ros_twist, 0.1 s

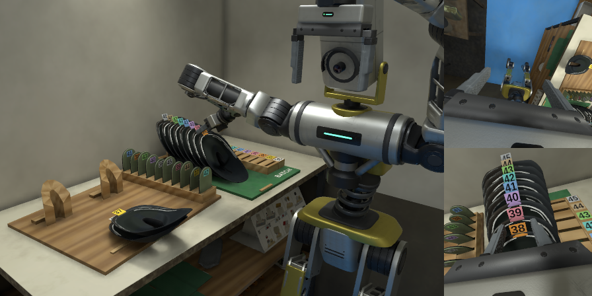R -142 -682 187, 0 -81 -58, -100 0 0, 52. L 395 84 531, 0 0 -100, 0 -100 0, 110. Base. Camera 1032 366 628, -74 -60 -31, -63 78 1

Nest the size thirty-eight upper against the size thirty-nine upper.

right_twist: {linear: {x: 0.006, y: 0.076, z: 0.061}, angular: {x: 0.00, y: 0.00, z: 0.00}}
right_gripper: {position: 0.052}
left_twist: {linear: {x: 0.000, y: 0.000, z: 0.000}, angular: {x: 0.00, y: 0.00, z: 0.00}}
left_gripper: {position: 0.110}
cmd_vel: {linear: {x: 0.000, y: 0.000}, angular: {z: 0.00}}
